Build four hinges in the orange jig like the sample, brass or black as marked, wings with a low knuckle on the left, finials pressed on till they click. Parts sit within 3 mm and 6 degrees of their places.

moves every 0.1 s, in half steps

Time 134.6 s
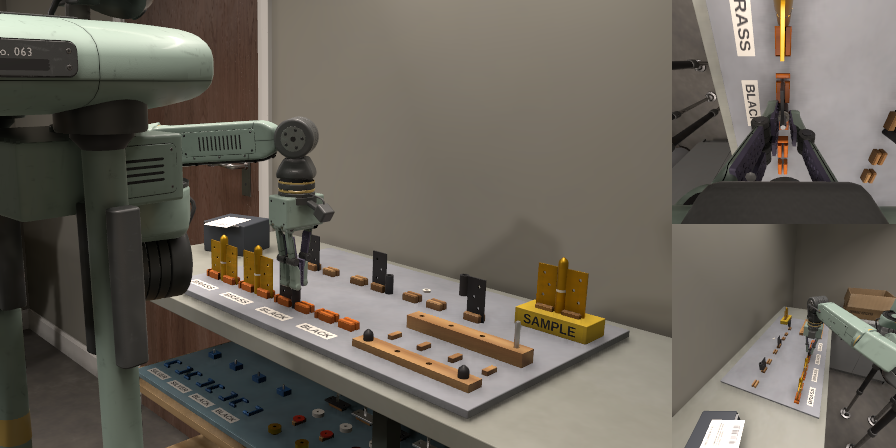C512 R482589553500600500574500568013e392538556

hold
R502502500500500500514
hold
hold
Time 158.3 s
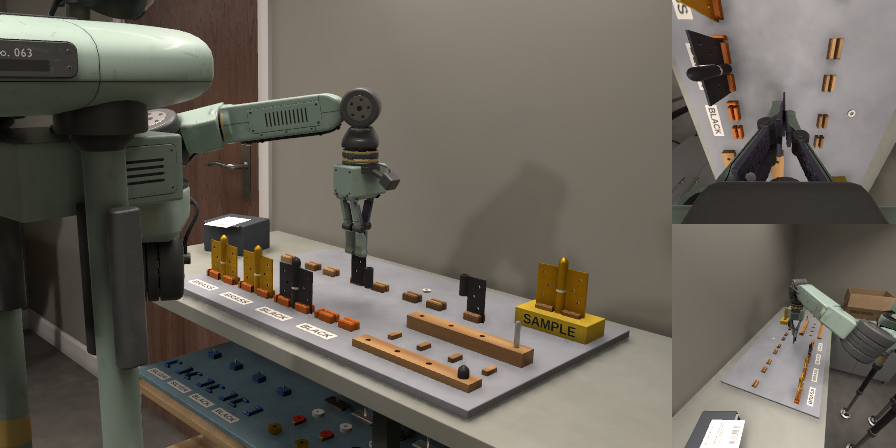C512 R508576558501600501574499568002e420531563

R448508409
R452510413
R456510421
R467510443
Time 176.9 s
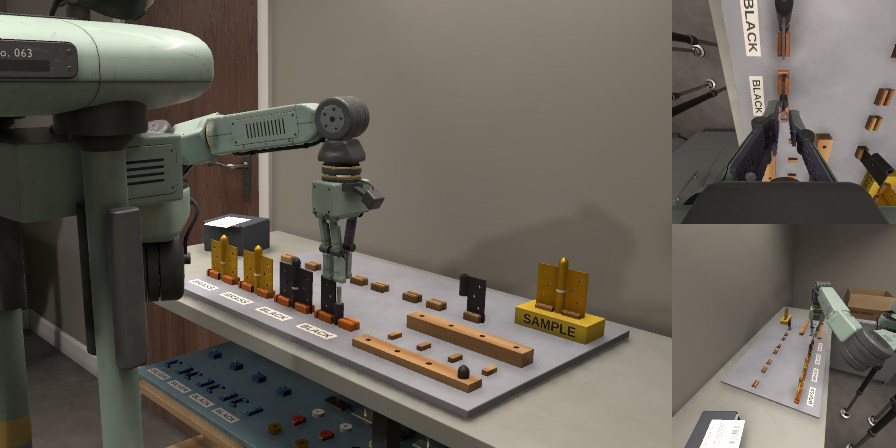C512 R501578532500600500574500568012e419536564

hold
R500500500
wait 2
R500502500
R500506500
R498508500
R498510500
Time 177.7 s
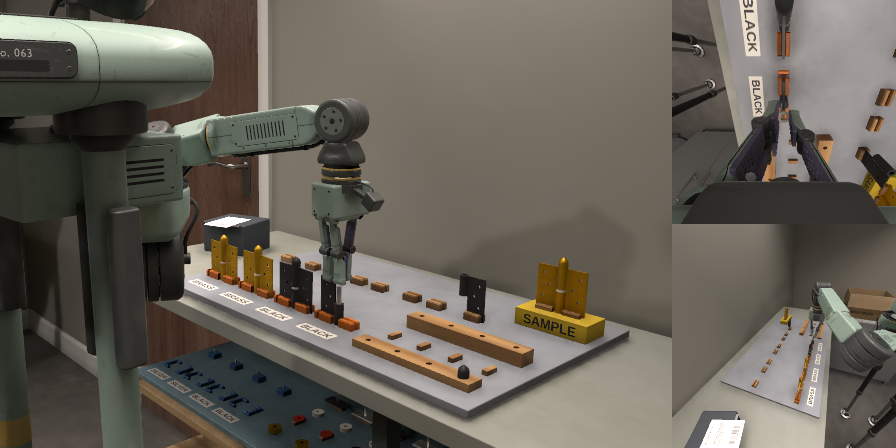C512 R501580532500600500574500568012e418536565

R500510500
R500512500
R500512500
R500512500
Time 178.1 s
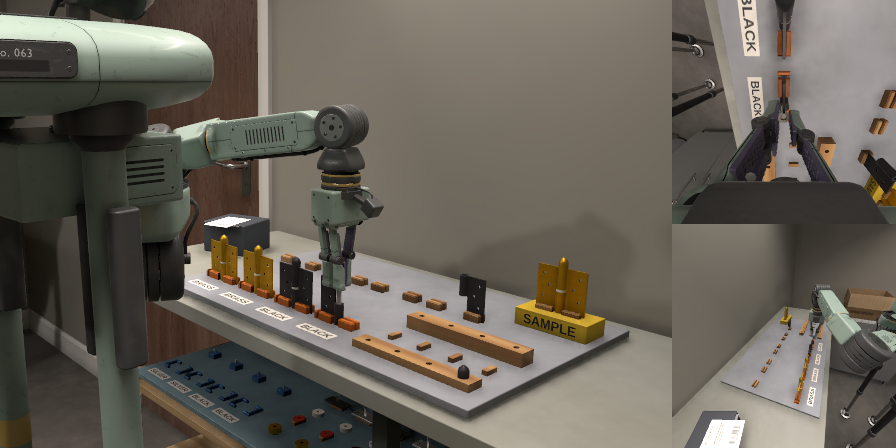C512 R501582532500600500574500568012e418538565

R500512500
R500510500
R500510500
R500510500
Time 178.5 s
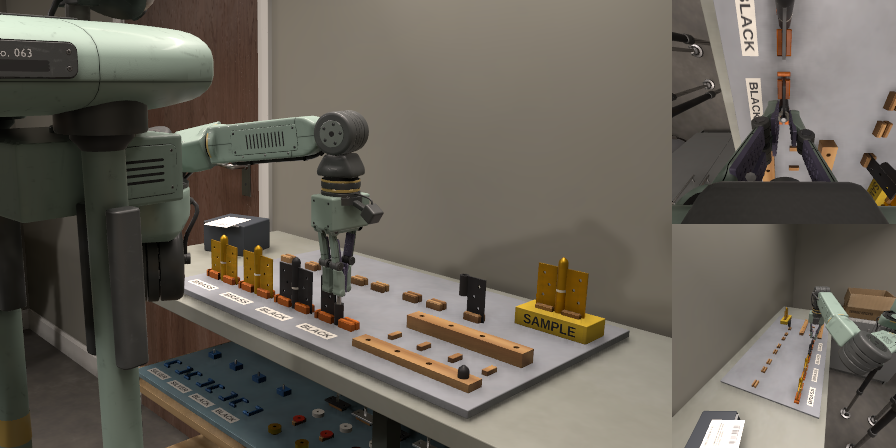C512 R501584532500600500574500568012e418539565

R500512500
R500512500
R500512500
R500510500
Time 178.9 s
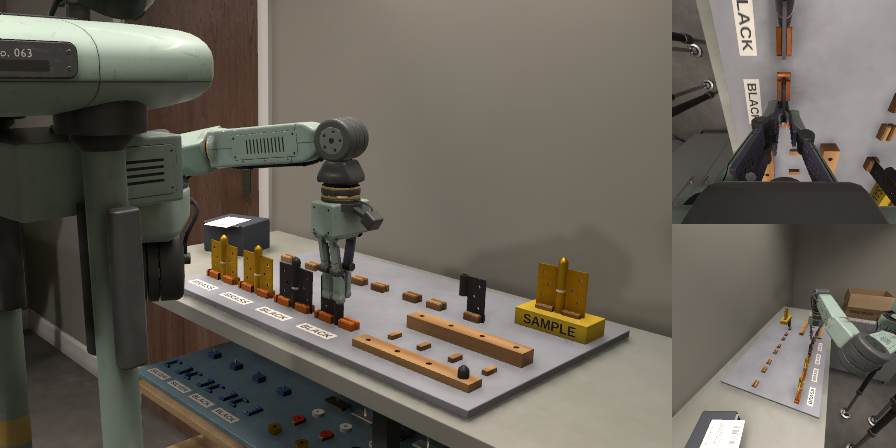C512 R501587532500600500574500568012e418540566

R500510500
R500510500
R500508500
R500502500500500500514
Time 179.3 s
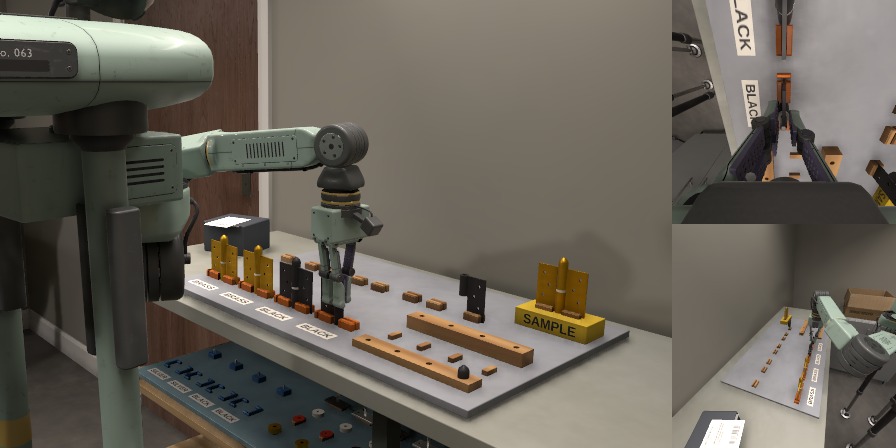C512 R501589532500600500574500568012e418541566

hold
hold
hold
hold
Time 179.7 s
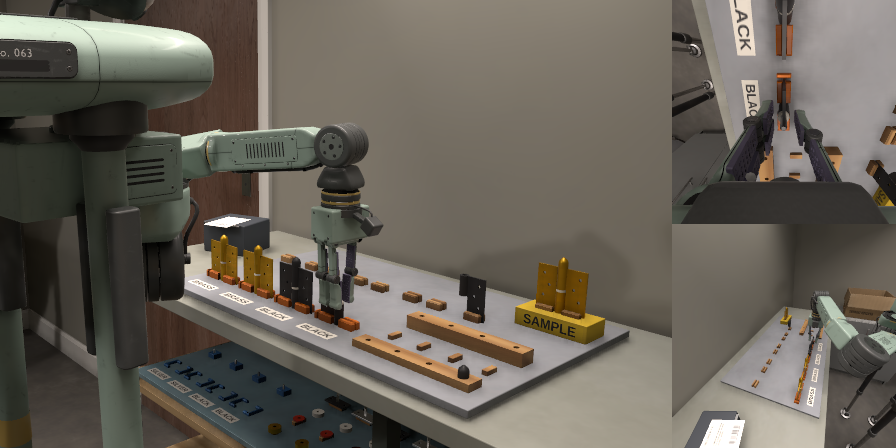C512 R501589532500600500574500568026e418541566

hold
R500480500
R500460500
R500450500
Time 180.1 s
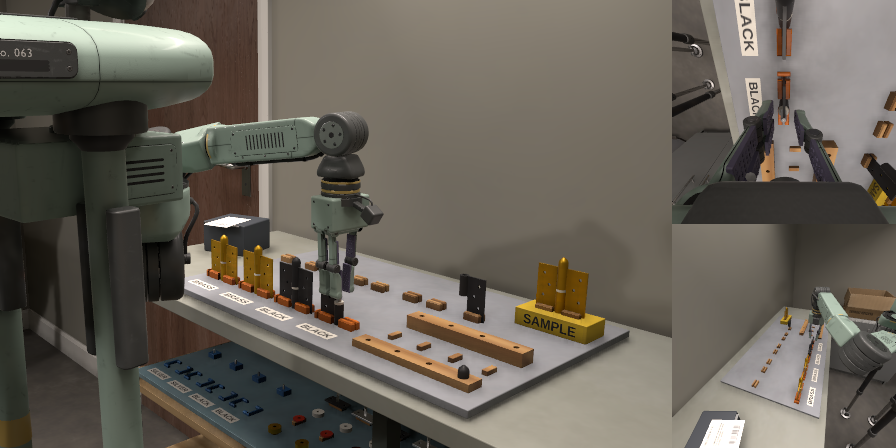C512 R501583532500600500574500568026e418539565

R502448502
R512452502
R526464505
R550476509
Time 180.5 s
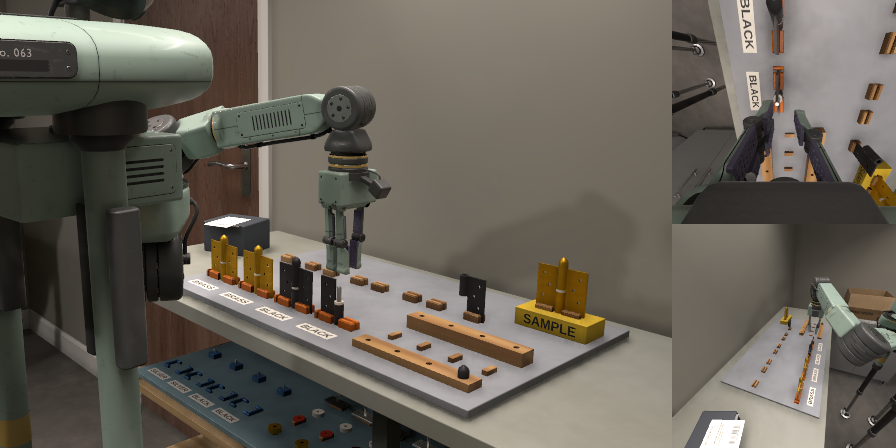C512 R505574533500600500574500568026e421534564

R572486515
R586492518
R590494518
R592498518
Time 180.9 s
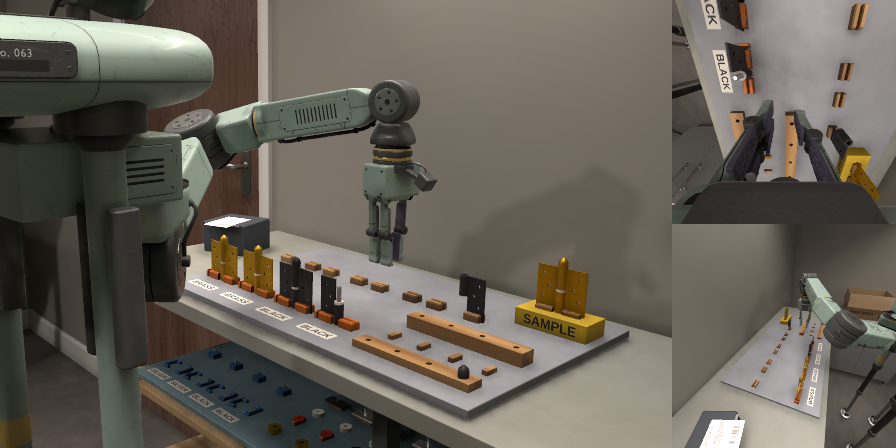C512 R524572536499600499574501568026e438531564

R590502520
R592504520
R594506520
R588510518
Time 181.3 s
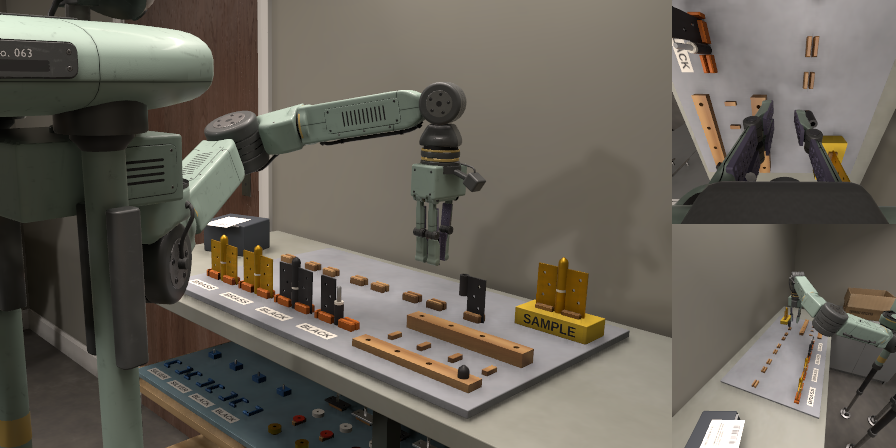C512 R543573541499600499574501568026e455531561

R580512516
R558518511
R536526509
R516540504
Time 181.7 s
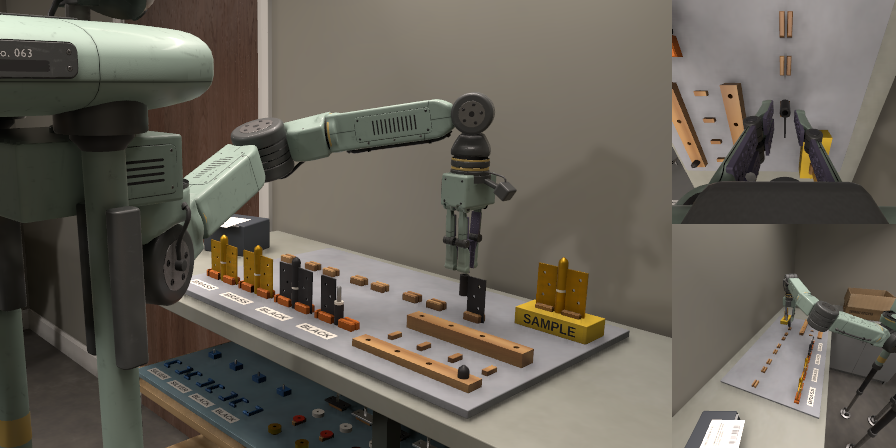C512 R554577543500600500574500568026e467533558

R504546502
R500540500
R500528500
R500514500
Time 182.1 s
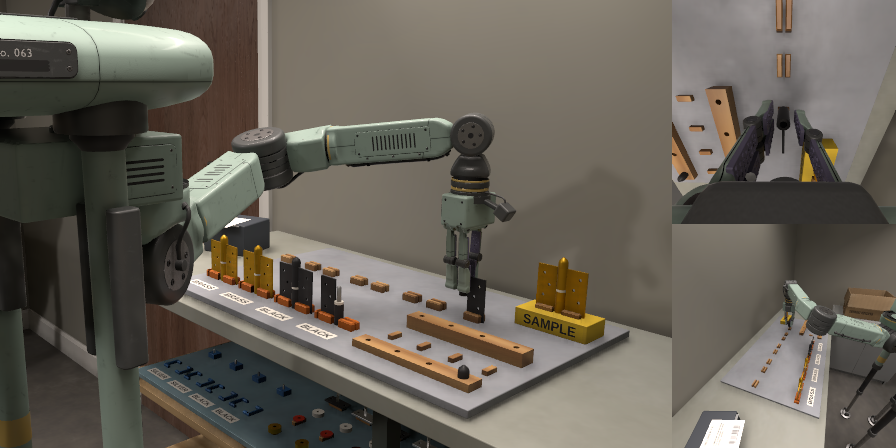C512 R555585543500600500574500568026e467537560

hold
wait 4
R498500500500500500473
hold
hold
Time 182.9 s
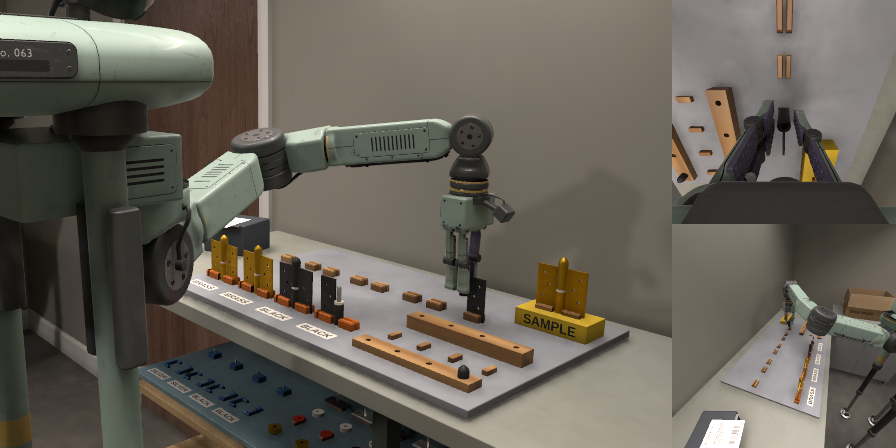C512 R554585543500600500574500568023e466537560

hold
hold
hold
hold
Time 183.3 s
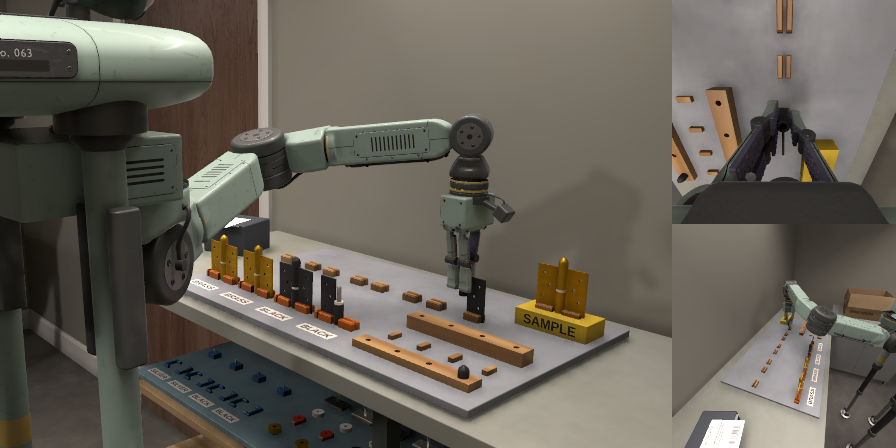C512 R554585543500600500574500568014e466537560

hold
R500496500
R500484500
R500470500
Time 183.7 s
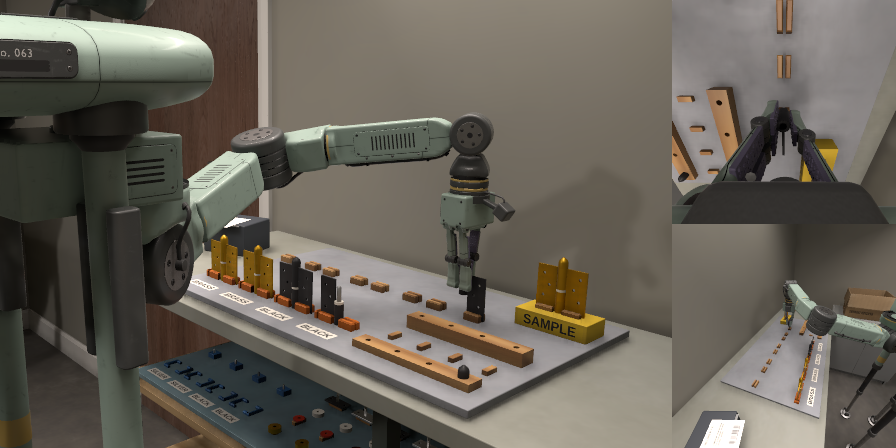C512 R554584543500600500574500568014e466537560

R500460500
R498458500
R488466498
R476476494
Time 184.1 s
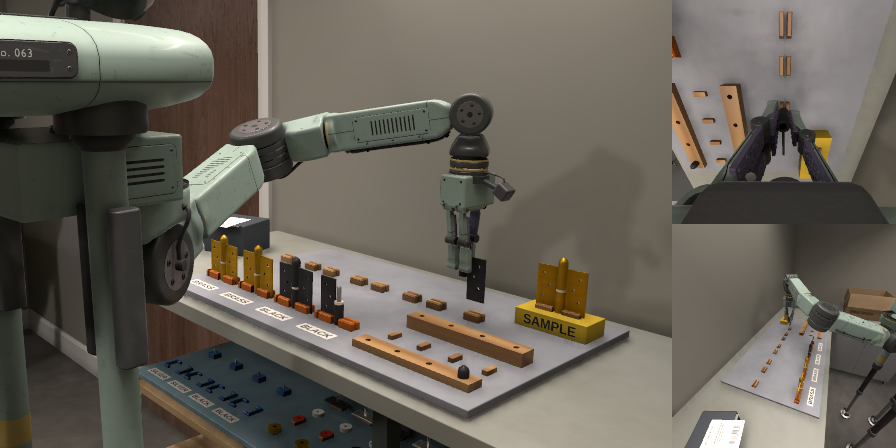C512 R553576543500600500574500568014e466533558

R452484489
R428486485
R414488482
R410492482
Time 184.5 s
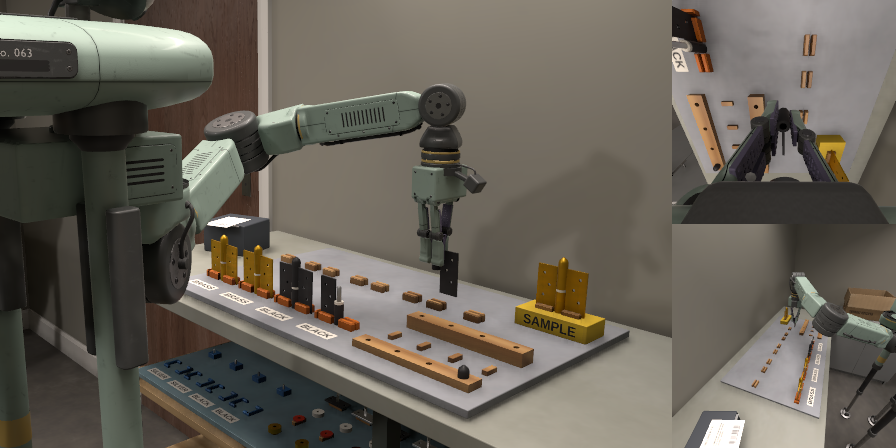C512 R539573540501600501574499568014e453531562

R408496482
R408496482
R408496480
R410498480
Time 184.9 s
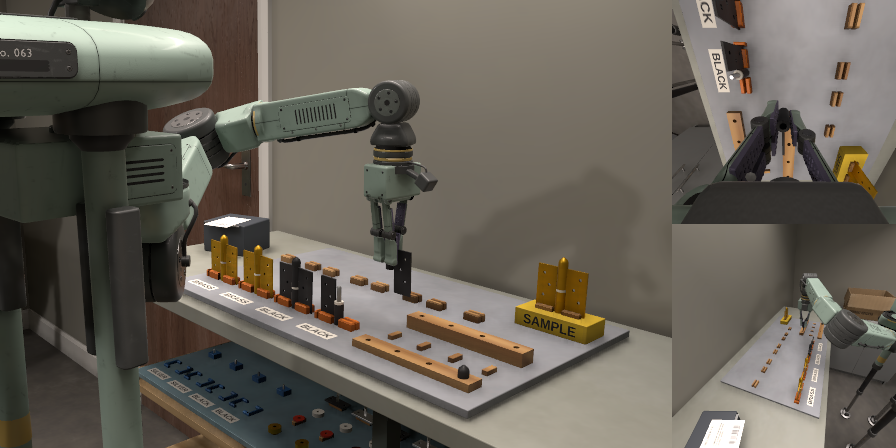C512 R519572536501600501574499568014e435530564

R412500482
R420502484
R442504487
R464508491
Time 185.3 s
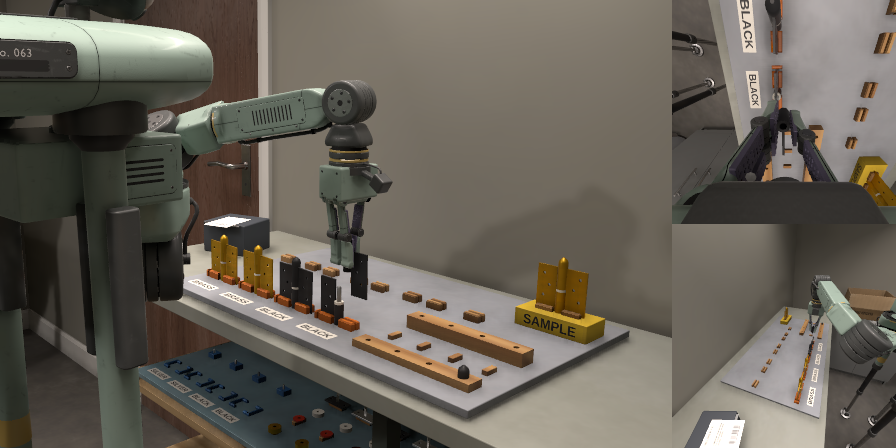C512 R503572532501600500574499568014e420532563

R484514498
R496518500
R500510500
hold
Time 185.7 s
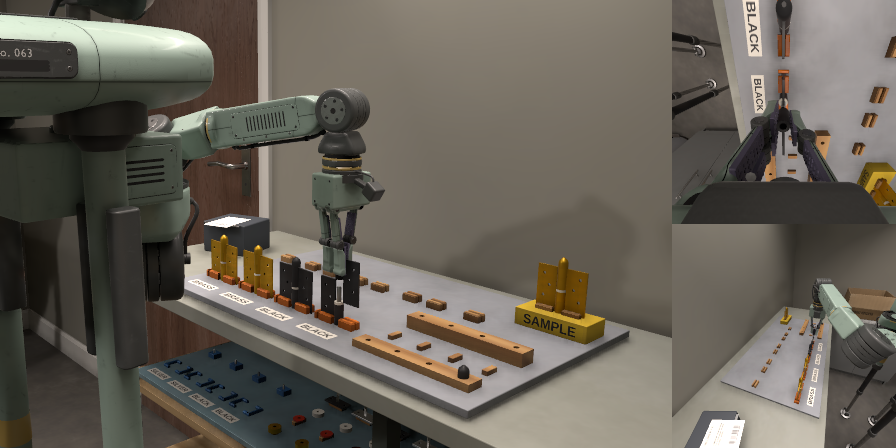C512 R501575532500600500574500568014e419534564

hold
R500500500
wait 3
R500502500500502500500
R500504500500504500500
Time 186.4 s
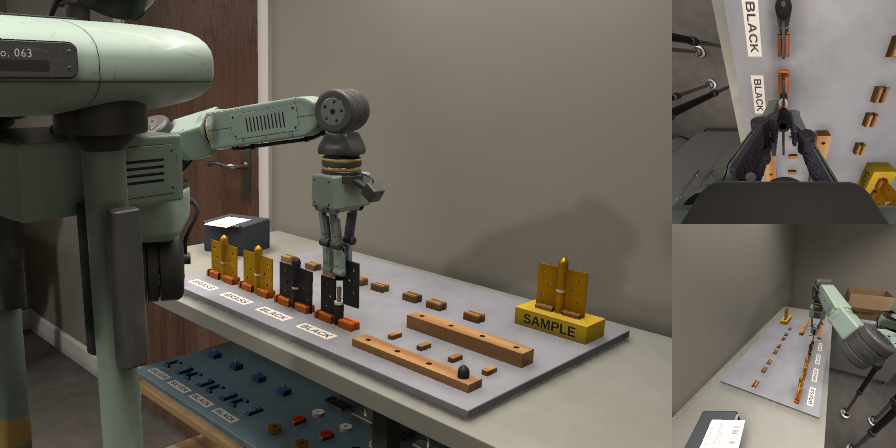C512 R501576532500600500574500567014e419534564

R500506500
R500510500
R500512500
R500510500
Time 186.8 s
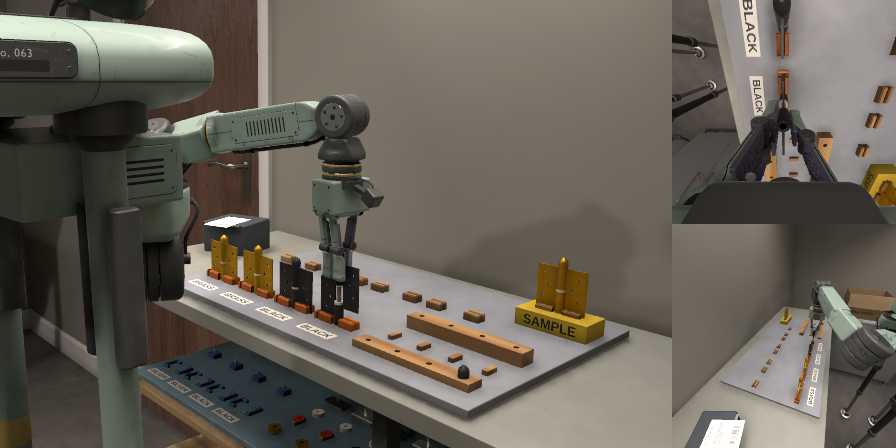C512 R501578532500600500575500566014e419535564

R500510500
R500510500
R500510502
R498510502
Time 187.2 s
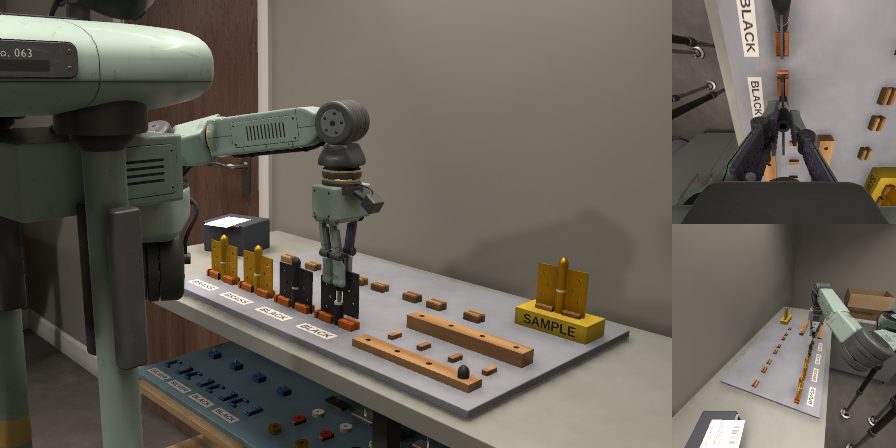C512 R501580532500600500575500566014e418536565

R498510500
R500510500
R500512500
R500512500
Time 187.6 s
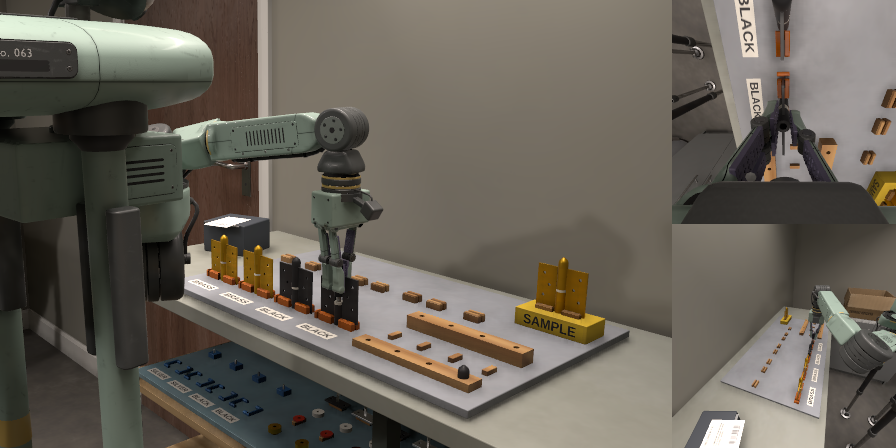C512 R501583532500600500575500566014e418537565

R500510500
R500510500
R500508502
hold
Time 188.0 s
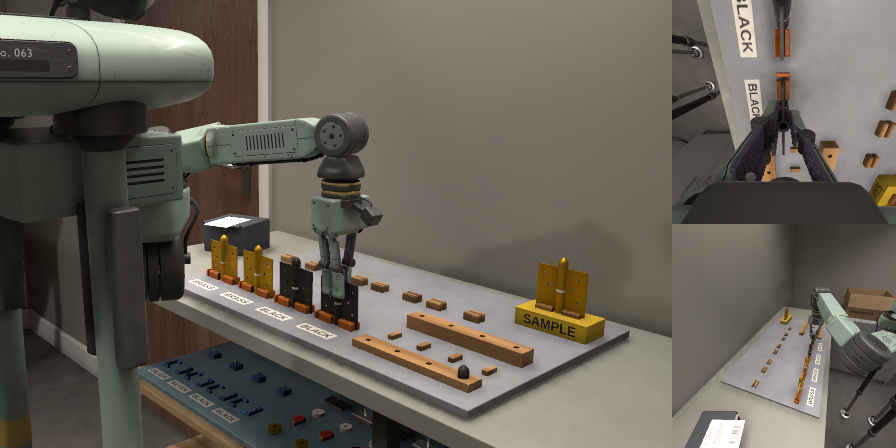C512 R501585532500600500575500566014e418538565

R500500500500500500513
hold
R500500500
hold
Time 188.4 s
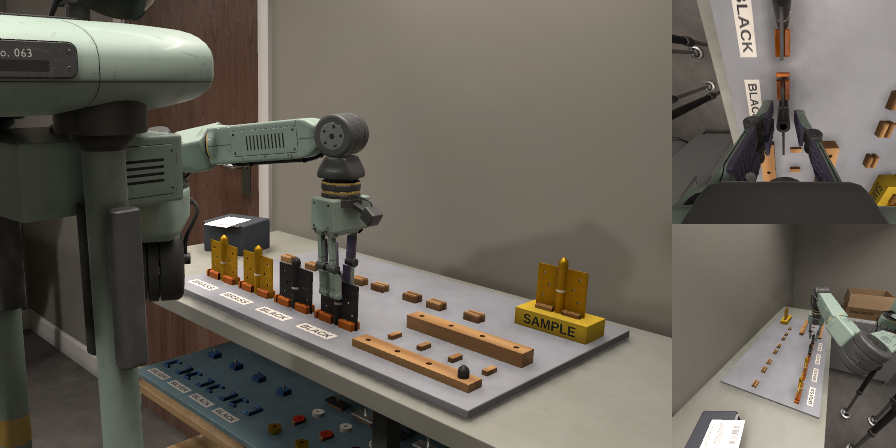C512 R501585532500600500575500566027e418538565

hold
hold
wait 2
R500484500
R500468500
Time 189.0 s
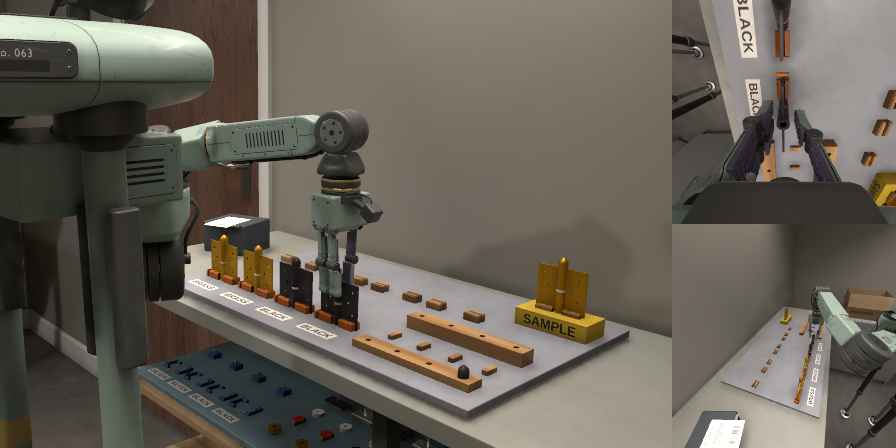C512 R501583532500600500575500566027e418538565

R500462500
R502462498
R508474490
R516488476
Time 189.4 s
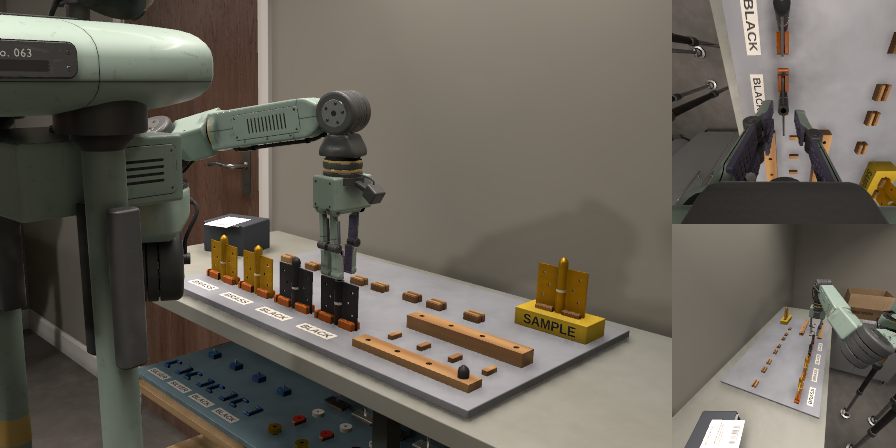C512 R502576530500600500575500566027e419534564

R533498453
R545504435
R554510423
R558512417
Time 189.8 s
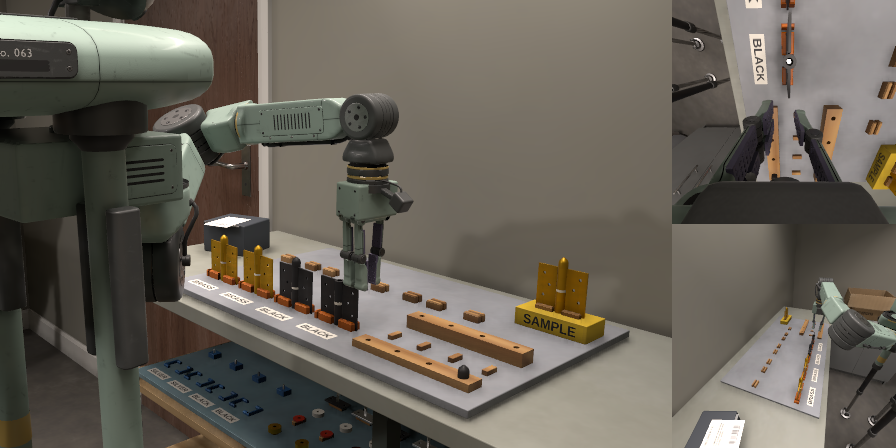C512 R512577516500600500575500566027e433529563

R560514413e602486486
R558516417e610516488
R560518417500498498500e610518482
R558518417
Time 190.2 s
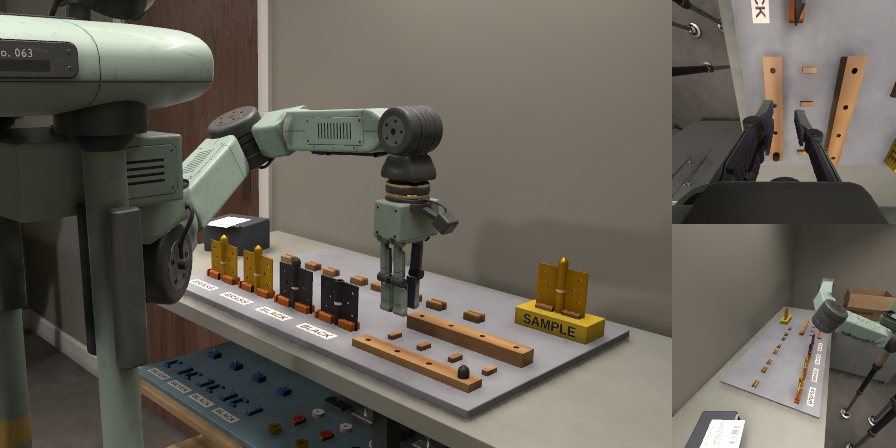C512 R525581498500600501574500567027e457529560

R558518415
R560520415e603524460
R558522419e599534460
R551524427e581520456
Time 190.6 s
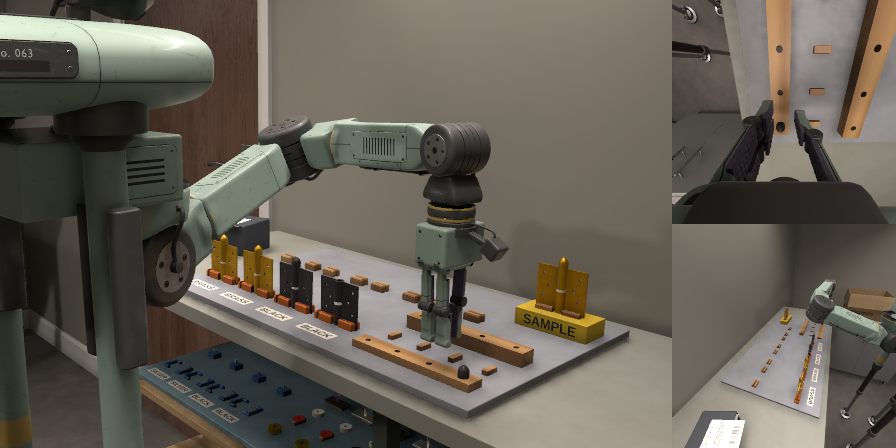C512 R538586479500600501574500567027e480532551

R537522447
R523524468
R510526486
R502528498
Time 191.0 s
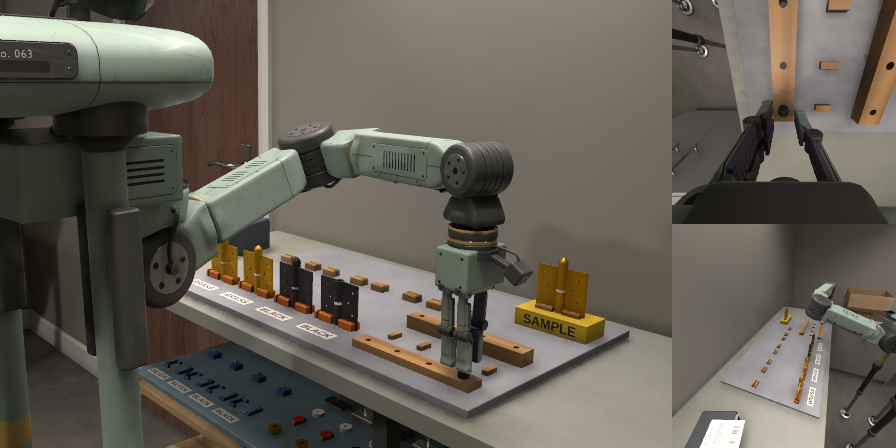C512 R542591473500600501574500567027e488533545

R500526502
R500522502
hold
hold
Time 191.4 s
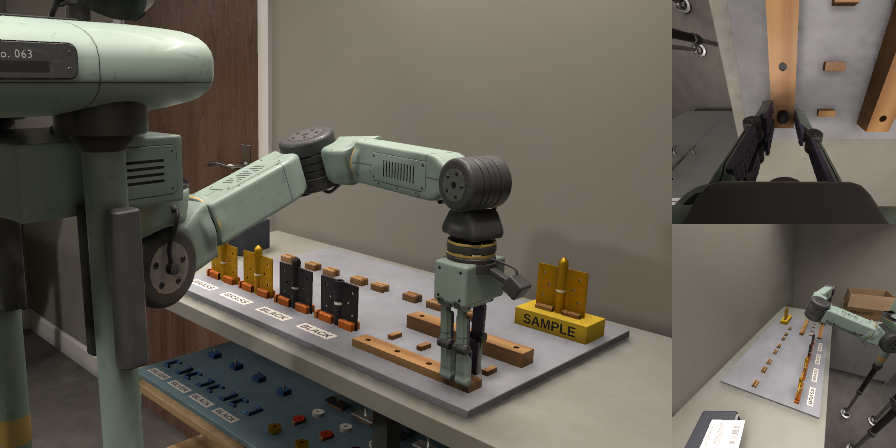C512 R542595473500600500574500567027e489535546

R500500500
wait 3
R498500500
R498500500500498500473
hold
